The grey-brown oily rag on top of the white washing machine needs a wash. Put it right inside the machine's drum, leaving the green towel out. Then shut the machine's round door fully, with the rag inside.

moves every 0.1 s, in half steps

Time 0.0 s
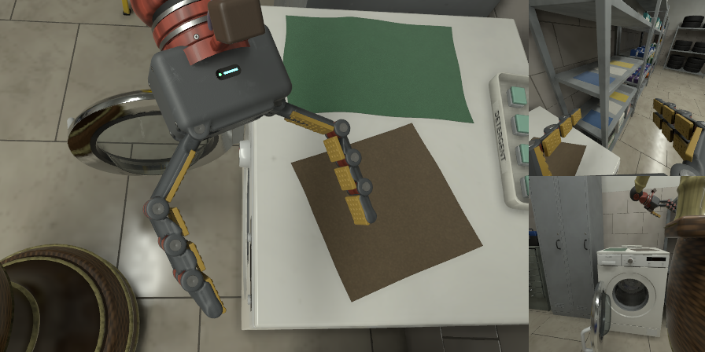C568 R510574264541537417413490452132e406490277

R497496496
R497500496
R496510498e507518503
R498526499e507534503
R498538499e507546503
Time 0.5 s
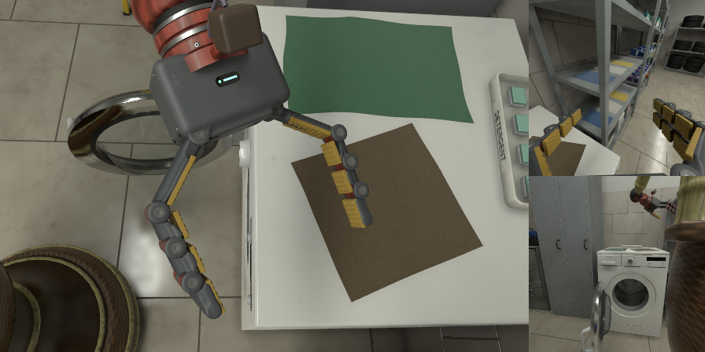C568 R510577264541537417413489452132e406492277

R499546497e509550504
R497550496e509550504
R497546496e509548504
R496536498e505544503
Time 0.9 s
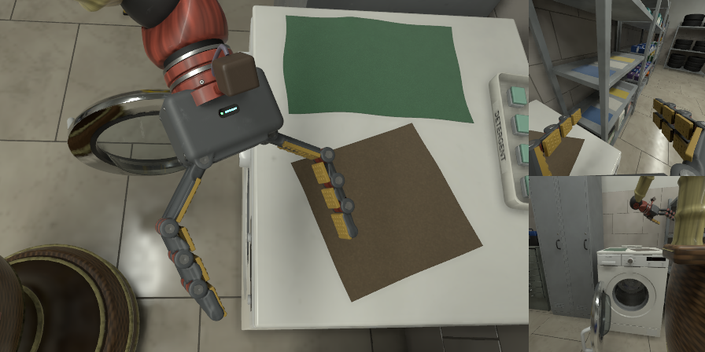C568 R510588264541536417413489452132e407502277

R496534498e505544503
R497536496e505544503
R499536497e507544503
R499534497e507542503
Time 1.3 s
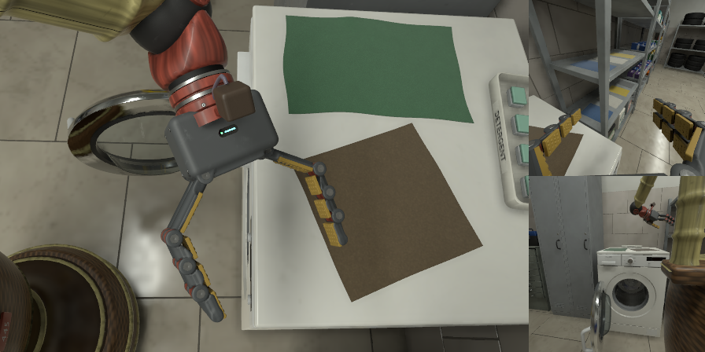C568 R510595264541536417413489452132e406511277

R498532499e505540503
R496532498e505540503
R496534498e505540503
R497532496e505540503
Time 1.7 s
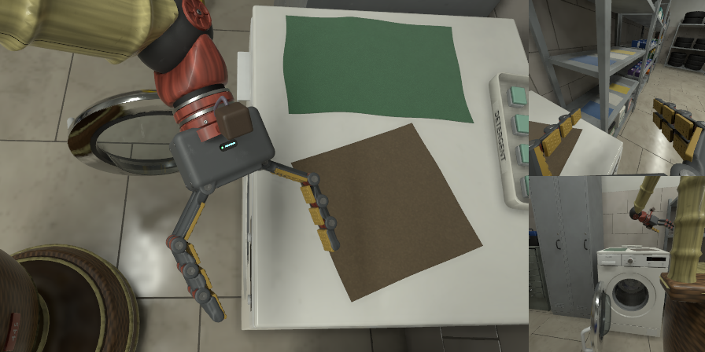C568 R510603264541536417413489452132e406518277

R499532497e505540503
R499528497e505538503
R498518499e502534501
hold
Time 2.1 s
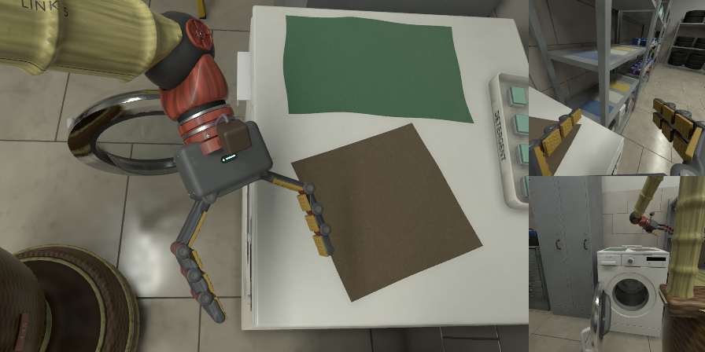C568 R510610264541536417413489452132e406525277

R496498498
hold
hold
hold
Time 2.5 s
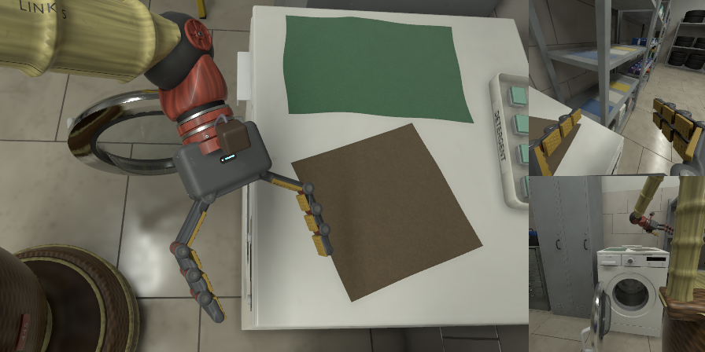C568 R510610264541536417413490452132e406526277

R503498504502496501500
R506500510504492502493
R514500522505484503500
R520504534507478503487
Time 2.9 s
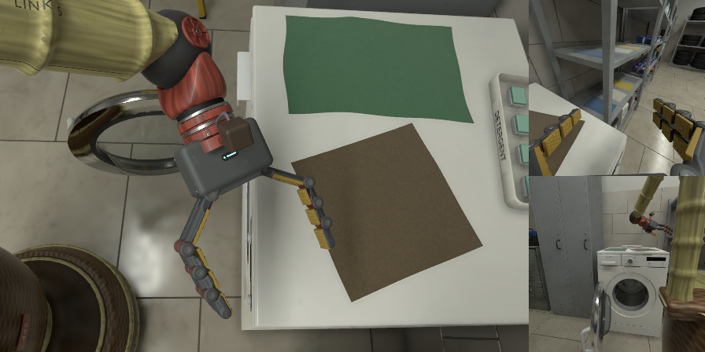C568 R512611267546539420416489447132e405525277

R526504543510472507500
R531504548511468510482
R532504548511466510500
R531506548511466510488
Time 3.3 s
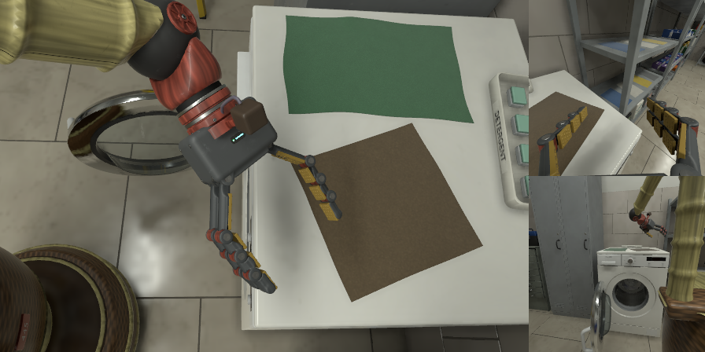C568 R518612277559546434430489429113e402523275

R530506549511466510500
R530506549511466510490
R531508548508464511500
R533508547508464511492
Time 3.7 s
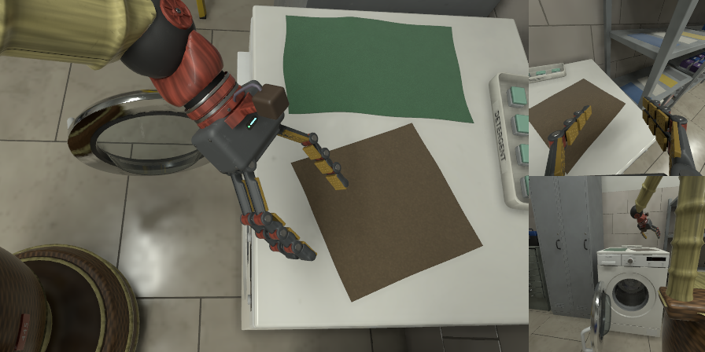C568 R524614286568554450447490416101e400520274

R537512544507466512500
R540516541507466512495
R546524535506466512500
R550528530506466512497
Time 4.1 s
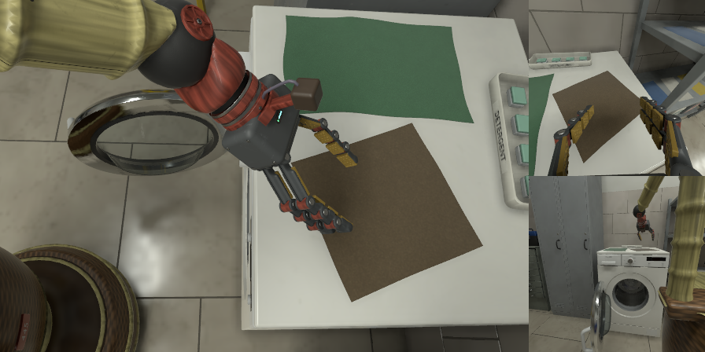C568 R534618296573562473473490404092e404520273

R556538522505464513500
R562544514505466513500
R564550506503468512500
R559548501502472510500
